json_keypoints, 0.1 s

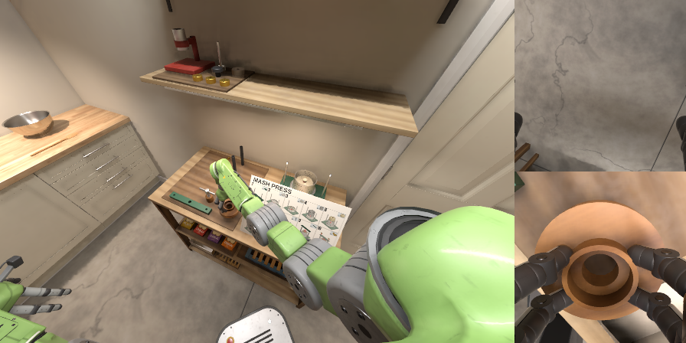R 612 -67 931, -1 0 -100, 26 -97 0, 39, tips 20 -27 146, 18 28 146, -18 28 146, -18 -28 146. L 421 540 1076, 27 6 -96, -49 -85 -19, 126, tips 18 74 147, 18 -74 147, -18 -74 147, -18 74 147. Base. Head -21 46. Camera 109 -26 1679, 65 -25 -72, -36 -93 0
{"right": {"points": [613.6, -66.5, 1051.3, 604.3, -37.9, 931.4, 619.6, -95.3, 931.2], "thumb": [19.6, -27.4, 145.6], "index": [18.4, 28.0, 145.5], "middle": [-18.4, 28.1, 145.5], "ring": [-18.4, -28.4, 145.6]}, "left": {"points": [388.4, 532.9, 1191.3, 385.1, 478.2, 1061.9, 456.1, 602.7, 1089.9], "thumb": [18.4, 74.0, 146.6], "index": [18.4, -74.1, 146.5], "middle": [-18.4, -74.1, 146.5], "ring": [-18.4, 74.1, 146.5]}, "base": [0.0, 0.0, 0.000], "head": [-0.366, 0.802]}

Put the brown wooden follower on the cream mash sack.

{"right": {"points": [641.0, -112.1, 1067.4, 633.0, -89.9, 947.7, 638.7, -133.7, 947.3], "thumb": [18.6, -5.4, 137.6], "index": [18.4, -5.1, 132.5], "middle": [-18.4, -4.9, 132.5], "ring": [-18.4, 4.6, 132.6]}, "left": {"points": [389.2, 532.5, 1191.2, 385.7, 477.8, 1061.8, 456.7, 602.4, 1089.7]}, "base": [0.1, 0.1, 0.000]}
